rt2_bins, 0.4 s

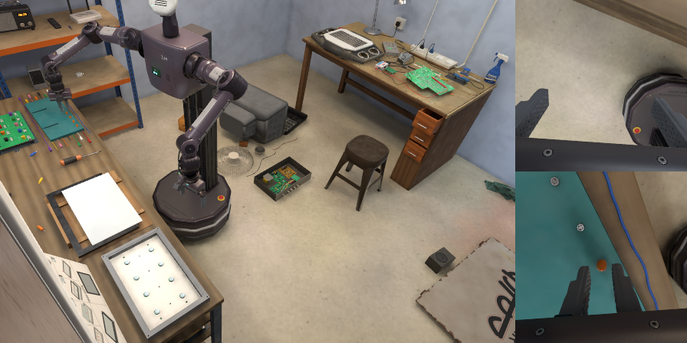R 336 -636 810, 0 0 -100, -82 58 0, 22. L 439 455 897, 0 0 -100, 0 -100 0, 110. Base. Camera 1172 1216 2069, -62 -38 -69, -58 81 7

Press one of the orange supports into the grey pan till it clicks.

0 128 127 114 128 130 128 203 128 128 128 128 128 128 0 128 128 128
